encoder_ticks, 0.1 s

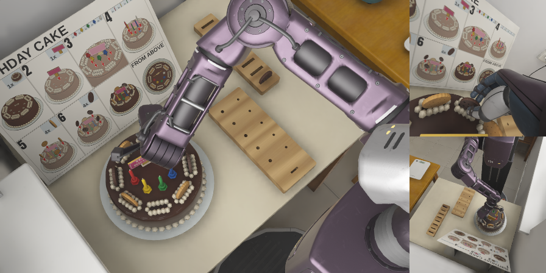R joints 104 0 -128 102 63 -78 151, 497 31 137, 14 9 -99, 79 -62 5, 14, tips 12 26 105, 20 52 106, 6 53 106, -9 34 55, -18 33 50. Torso joints 652. Base. Camera 140 213 991, 28 -28 -92, -72 -70 -1
3226,2051,593,3207,2764,1164,3766,14,12,26,105,20,52,106,6,53,106,-9,34,55,-18,33,50,652,0,0,2048

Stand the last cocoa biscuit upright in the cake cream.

3240,2058,602,3217,2773,1160,3759,14,12,26,105,20,53,106,6,53,106,-9,34,56,-18,33,50,652,0,0,2048
